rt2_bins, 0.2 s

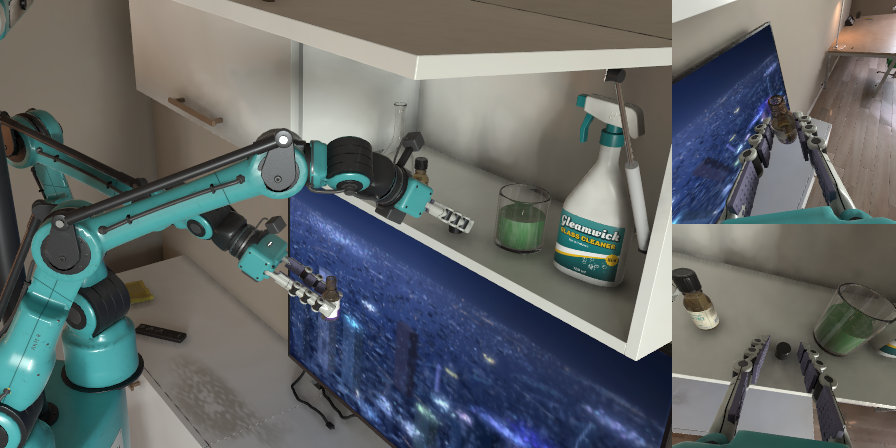R 737 80 1622, 61 59 -53, 69 -72 0, 44. L 536 48 1460, 86 -13 -49, -15 -99 0, 30. Camera 706 -1082 2141, -13 90 -42, 99 15 3

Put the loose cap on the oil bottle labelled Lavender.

0 129 129 127 128 128 128 158 128 128 128 128 128 128 255
